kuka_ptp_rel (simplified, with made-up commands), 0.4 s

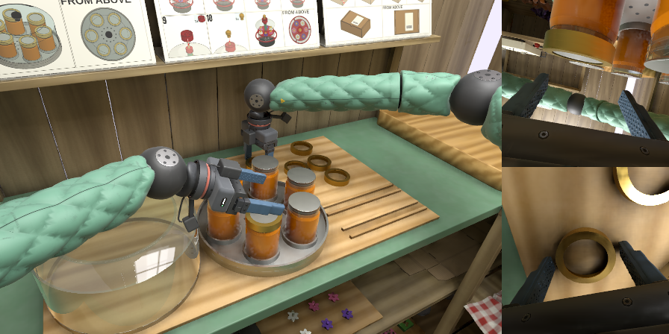R joints 98 24 -104 74 -80 81 -52, 944 -89 26, 0 0 -100, -98 -18 0, 84. L joints 99 56 -101 119 155 -40 109, 642 55 164, -17 -91 -37, 98 -18 -1, 92. Torso joints 497. Base. Camera 191 332 559, 74 -39 -54, -45 -89 3

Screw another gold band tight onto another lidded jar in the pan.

R: PTP_REL {A1 -0.01, A2 0.09, A3 0.03, A4 0.13, A5 -0.02, A6 -0.14, A7 0.29}
R: GRIP(58.2)
